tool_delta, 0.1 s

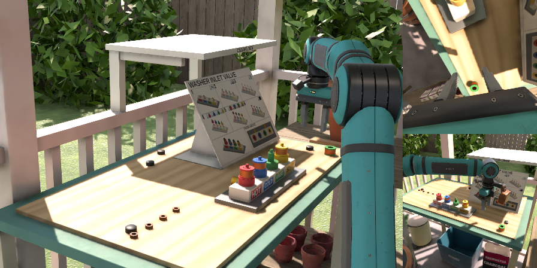R 348 389 1485, 0 100 -1, -77 0 64, 54. Base. Camera 517, 1 27 96, 100 -2 0

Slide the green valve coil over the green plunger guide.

R443497514501500500500 B500500500
